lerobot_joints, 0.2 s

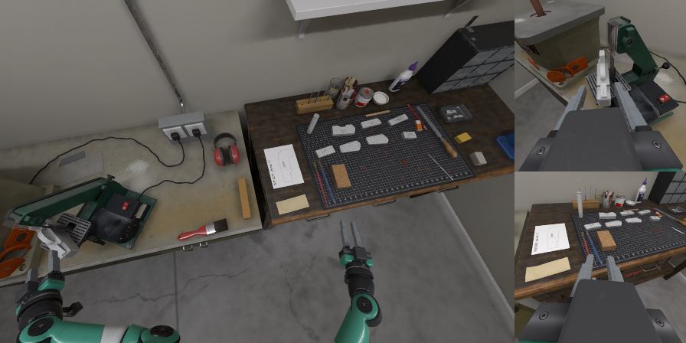R joints 31 -18 104 49 -35 -57, 364 -293 1004, 90 -3 -44, -3 -100 0, 24. L joints 89 -7 113 32 -51 -36, 110 616 1072, 43 77 -47, 87 -49 0, 52. Torso joints 623. Base. Camera 255 8 1674, 36 5 -93, 15 -99 0
{"right_j1.pos": 30.9, "right_j2.pos": -18.2, "right_j3.pos": 104.0, "right_j4.pos": 49.2, "right_j5.pos": -35.4, "right_j6.pos": -57.0, "right_grip.pos": 30, "left_j1.pos": 88.8, "left_j2.pos": -7.5, "left_j3.pos": 113.2, "left_j4.pos": 32.1, "left_j5.pos": -51.4, "left_j6.pos": -35.6, "left_grip.pos": 64, "t1.pos": 623.5, "forward.pos": 0.0, "left.pos": 0.0, "turn_left.pos": 0.0}

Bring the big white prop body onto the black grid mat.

{"right_j1.pos": 30.7, "right_j2.pos": -18.2, "right_j3.pos": 104.0, "right_j4.pos": 48.9, "right_j5.pos": -35.2, "right_j6.pos": -56.7, "right_grip.pos": 30, "left_j1.pos": 88.6, "left_j2.pos": -7.4, "left_j3.pos": 113.0, "left_j4.pos": 31.9, "left_j5.pos": -51.1, "left_j6.pos": -35.5, "left_grip.pos": 64, "t1.pos": 623.4, "forward.pos": 0.0, "left.pos": -0.1, "turn_left.pos": 0.0}
